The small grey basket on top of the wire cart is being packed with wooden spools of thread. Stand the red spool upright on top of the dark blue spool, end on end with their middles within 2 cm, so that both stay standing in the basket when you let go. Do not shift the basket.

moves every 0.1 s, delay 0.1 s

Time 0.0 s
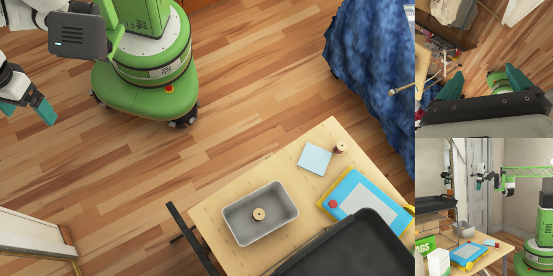C569 R404683337508599485405512528094e327651376

hold
R500497500
R500490500e500491500
R500482500e500482500
R500476501e500476500
R500473501e501475501
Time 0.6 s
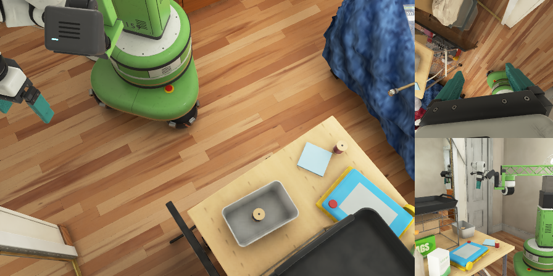C569 R404677337508599485405512528094e327647376

R500475500e501477500
R500478500e500479500
R500480500e500480500
R500484500e499482500
R500492500e499489499
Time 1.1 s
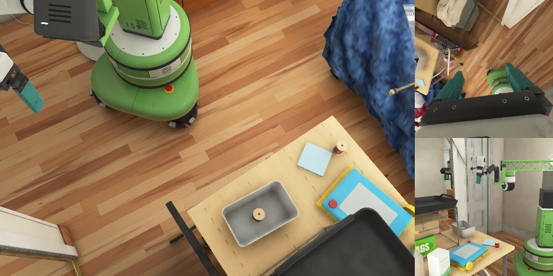C569 R404665337508599485405512528094e327635376

hold
hold
hold
hold
R511502497500497499495
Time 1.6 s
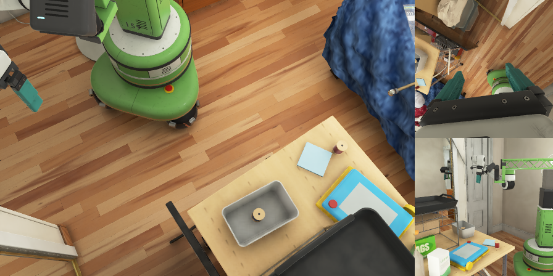C569 R404664337508599485405512528094e327632376

R524506494499494498490
R538511491498491498500
R546514489498489497485
R552515488497487496500
R553515488497487496480
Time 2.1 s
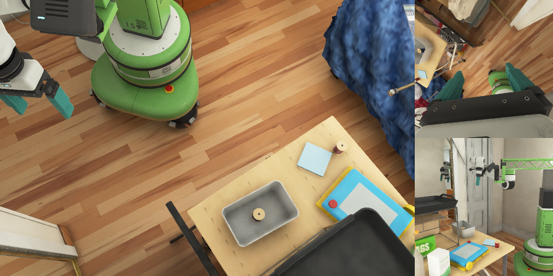C569 R421669333514598485402516514094e334632365

R553515490497487496500e533508462
R553515490496487496475
R553516490496487496500
R550515492496488496500
R531509495e524519477
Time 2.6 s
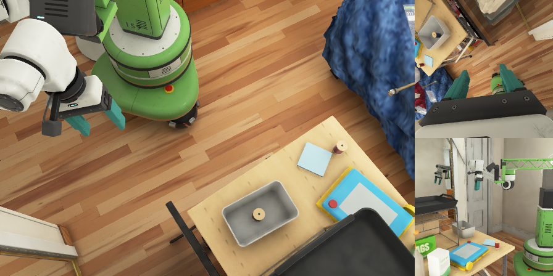C569 R449678328524596484403522489069e352635346

R511502498e512526483
R501499499500499499500e505529487
R500499500e506529488
R501500500499500500495e509528488
R517505498498497499500e519521486
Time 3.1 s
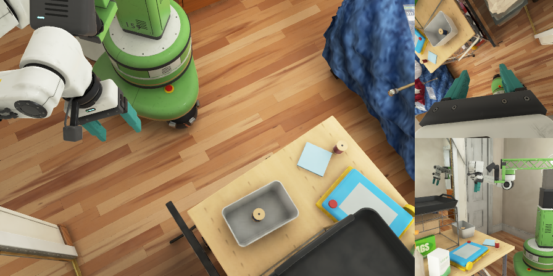C569 R454679327526595483404524484069e360647337

R538511495497491498500e531515483
R551515493496488497500
R554516494495488496500
R554516496494488496500
R554516497494488496500
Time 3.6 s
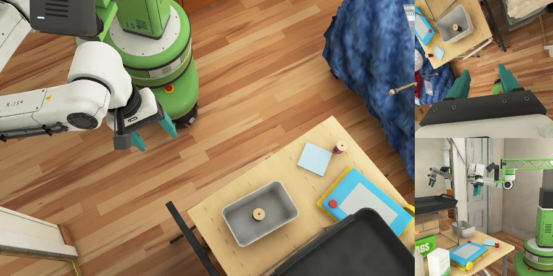C569 R476686324533593482409526467064e376656329

R554516497494488496500
R554516498494488496500
R554515500494488496500
R553515501493488496500
R553516502493488496500e539514499
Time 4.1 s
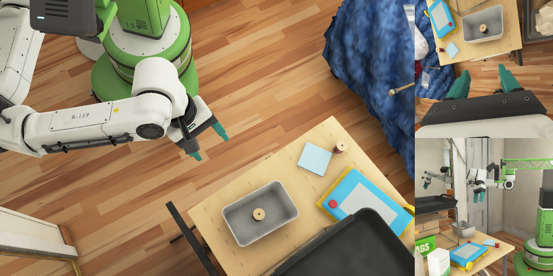C569 R507696323544588481422527443064e401661324

R553516503493489496500e540514501
R553517505492489497500
R553517507492489497500
R553516508492489496500
R552517509492489496500
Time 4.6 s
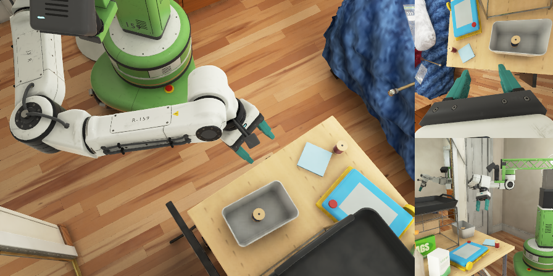C569 R532704325552583480435522427064e419666325

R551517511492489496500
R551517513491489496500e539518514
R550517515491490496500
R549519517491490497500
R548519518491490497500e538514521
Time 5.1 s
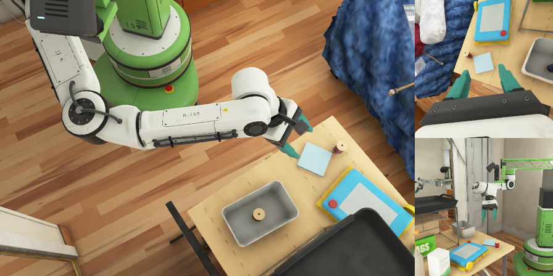C569 R559714332560577479452514413064e440674332

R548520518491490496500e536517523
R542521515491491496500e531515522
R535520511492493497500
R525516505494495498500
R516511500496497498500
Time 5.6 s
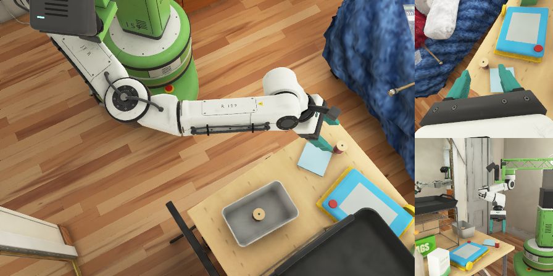C569 R581725340567571478467502406064e458681344

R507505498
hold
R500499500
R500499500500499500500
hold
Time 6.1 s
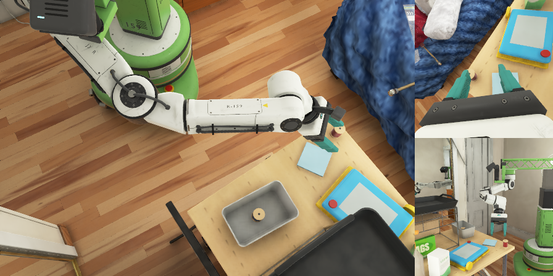C569 R584727340568569478469500405064e461682346

hold
R502500507500500501500
R504501514501499503500
R507504521502499505500
R509508521502499506500
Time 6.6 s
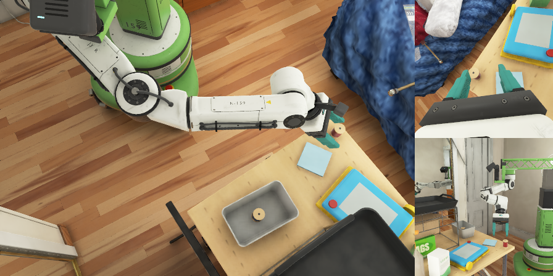C569 R585727343567572479470500404064e463682348

R513515516501499505500
R514520507501499504500
R512520501
R510515498
R507510498
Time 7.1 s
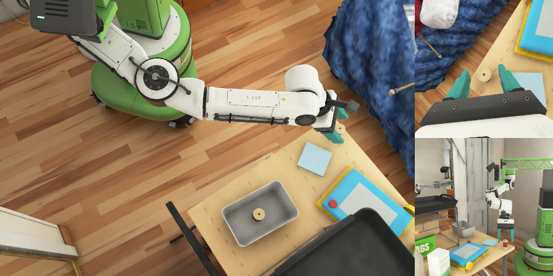C569 R592736348562577482472500404064e472684358

R505507499
hold
hold
hold
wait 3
R500499500
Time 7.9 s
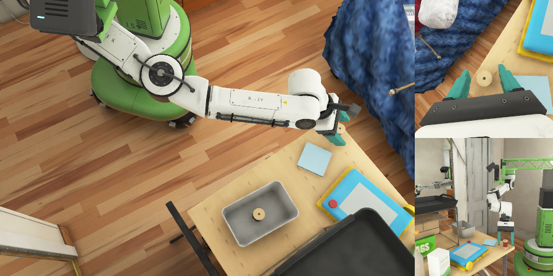C569 R593738348562576482472500404064e475685361

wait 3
R500499500500500500460
R500499500500500500460
R500500500500500500460
hold
hold
R499499500500500500460
R499499500500500500460
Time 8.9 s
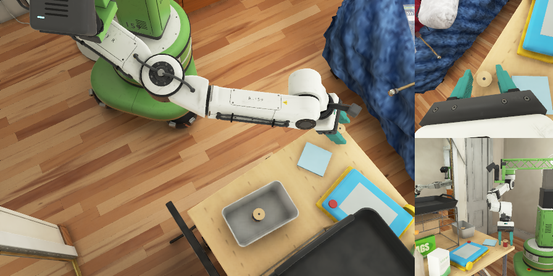C569 R593738348562576482472500404049e475685361

R500499500500500500460
hold
hold
R500496500
R500489500
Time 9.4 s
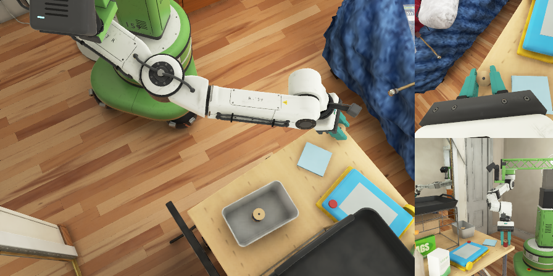C569 R593738348562576482472500404028e475685361

R499480500
R497471499
R493463495e491486487
R487459491e486493483
R478461485500502500500e481498478
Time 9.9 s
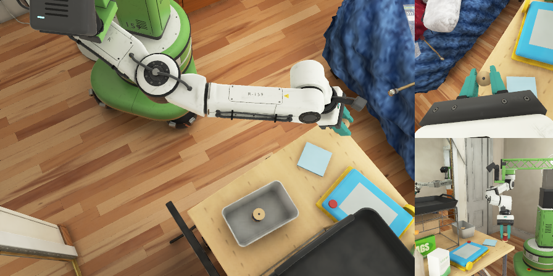C569 R592726347562576482472500404028e473680358

R471468479500505501500e477498476
R465477475500507501500e473499474
R462485473501508501500e469497473
R460492472501508501500e466500474
R459497472500507501500
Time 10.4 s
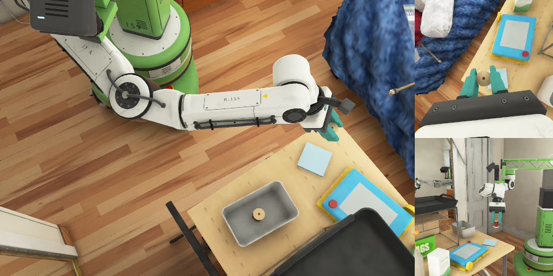C569 R576711336560577477463500407028e460679344

R459500471500507501500
R459500471500508501500
R459500471500508500500
R459500471500508500500
R459500471500508500500
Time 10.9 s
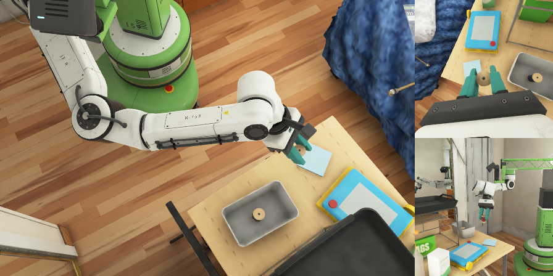C569 R555710321555577468450500413028e441680333

R459500472500507500500
R459500472500507500500
R459501471500508500500
R462502473500507500500
R467504477500506500500
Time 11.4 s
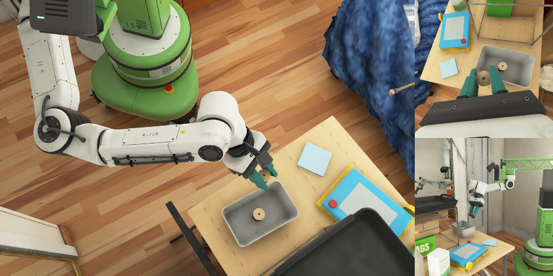C569 R531711304550577460438500422028e418682326

R475506483500504500500
R485509489
R493508495499501500500
hold
hold
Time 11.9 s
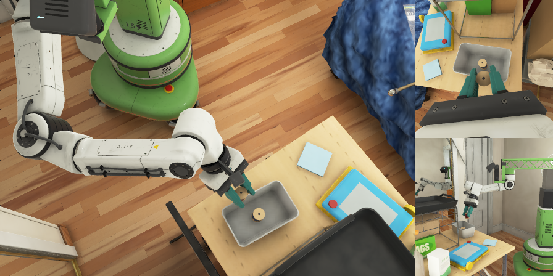C569 R521714297548577457434500425028e411685326

hold
R504500496
R510501492
R515503489
R518504487
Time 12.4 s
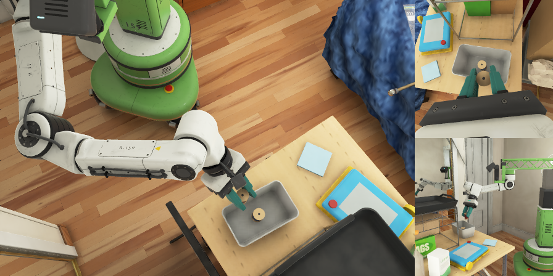C569 R524715295548577457434500425028e415684326

R518507486
R517510487
R513515490
R509519494
R504518497
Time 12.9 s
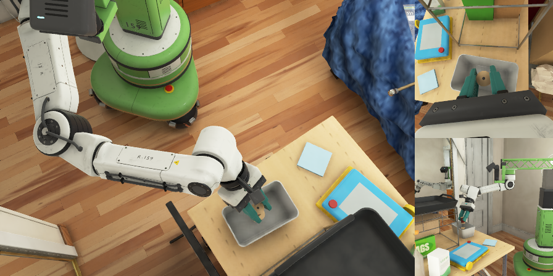C569 R532721289548577457434500425028e423686328

R501514499
R500508500
R500505500
hold
hold
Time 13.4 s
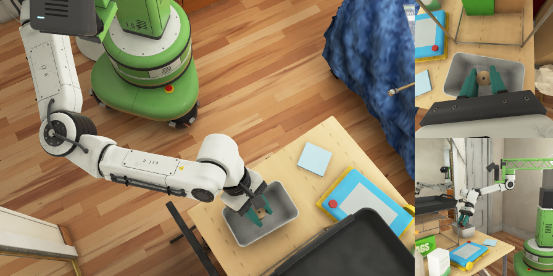C569 R533726288548576457434500425028e423688329

hold
R499499500500500500525
hold
hold
hold
hold
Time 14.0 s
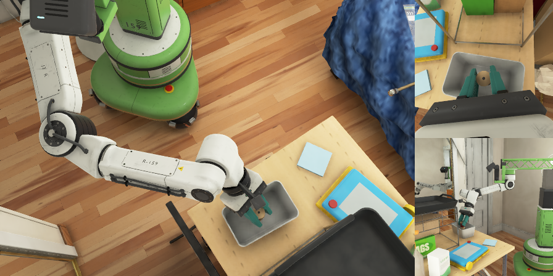C569 R533727288548576457434500425031e423689329

hold
hold
hold
R500496501
R500490501
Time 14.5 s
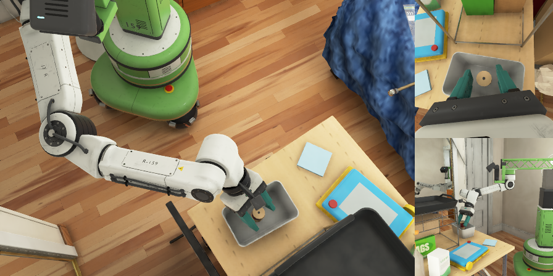C569 R533726288548576457434500425053e423688328

R498480503
R494470506e495491497
R488464511500500500518e489486495
R483462516e484483494
R478463520e480484494
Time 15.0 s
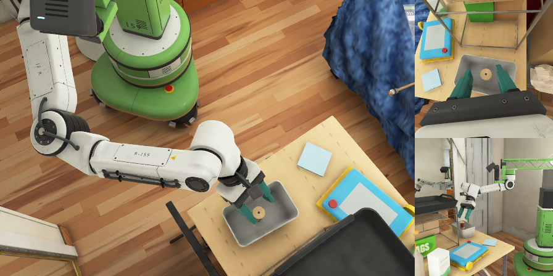C569 R529713292548576457434500425053e421684327

R474468524
R475474523
R480481519
R487489513
R494495506
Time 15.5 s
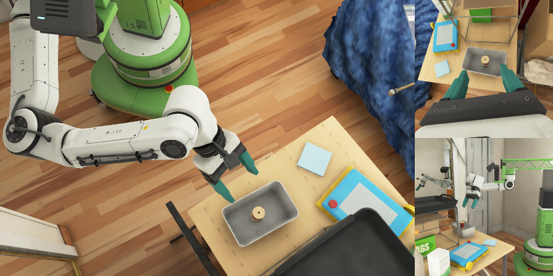C569 R517699303548576457434500425071e409677324

hold
R500500500
hold
hold
hold
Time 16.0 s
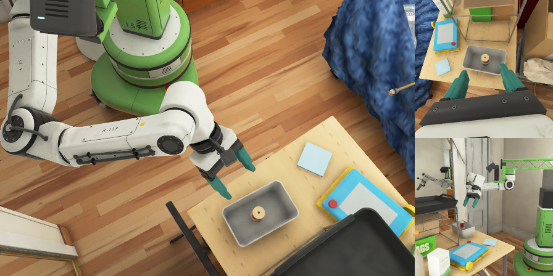C569 R517698303548576457434500425071e409677324

hold
hold
hold
hold
hold
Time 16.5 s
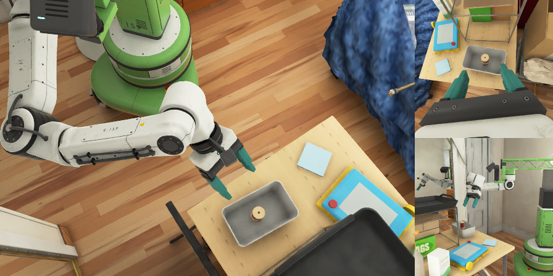C569 R517698303548576457434500425071e409677324

done
